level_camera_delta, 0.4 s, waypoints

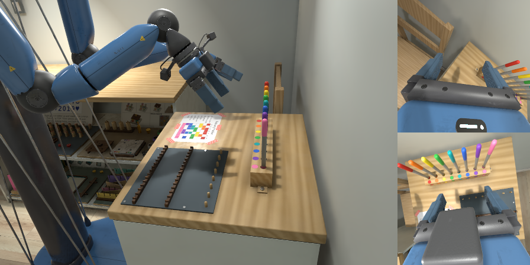R 31 282 692, 55 82 -11, -22 1 -98, 94. L 97 322 986, 84 54 -1, 18 -29 -94, 94. Base. Camera 1273, -4 48 88, 100 9 0

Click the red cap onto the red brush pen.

R499500497499500500500 L501500500 B500500500
